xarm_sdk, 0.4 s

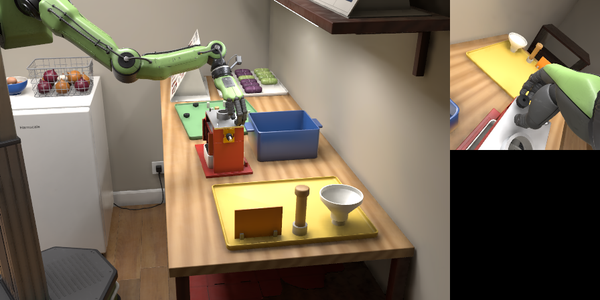R 483 -635 194, 6 -2 -100, -27 -96 1, 38, tips 15 22 124, 25 75 125, 6 74 126, -10 40 66. Base. Camera -498 -1822 763, 57 72 -40, 78 -62 -1
arm.set_servo_cartesian([482.9, -635.0, 193.8, 179.6, -3.9, -15.5])
arm.set_gripper_position(334)
arm.move_thumb(15.3, 22.0, 124.2)
arm.move_index(25.0, 74.9, 125.5)
arm.move_middle(6.2, 74.4, 125.6)
arm.move_ring(-10.0, 40.2, 65.7)
base.move(0.0, 0.0, 0.0)

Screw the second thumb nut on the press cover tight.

arm.set_servo_cartesian([472.0, -638.3, 194.0, 179.3, -2.1, -15.6])
arm.set_gripper_position(283)
arm.move_thumb(14.6, 21.7, 124.2)
arm.move_index(22.9, 69.2, 125.3)
arm.move_middle(6.0, 69.8, 125.0)
arm.move_ring(-9.9, 40.2, 65.2)
